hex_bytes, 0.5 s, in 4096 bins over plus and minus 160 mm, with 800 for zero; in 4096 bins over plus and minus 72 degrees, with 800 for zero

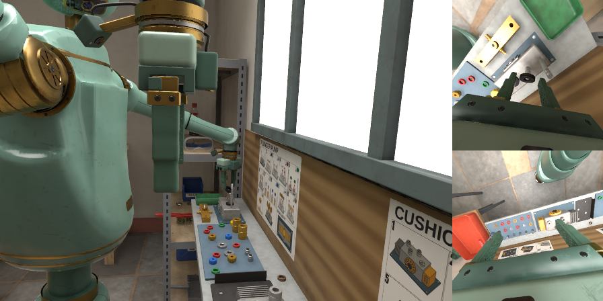R -55 65 309, 0 100 0, -10 0 99, 110. L 21 359 1286, -1 100 0, 73 0 68, 45. Base. Camera 480, 0 16 99, 100 -3 0

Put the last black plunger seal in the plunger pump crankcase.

8008008008008008000007FD7FD7EC800800800D7B800800800
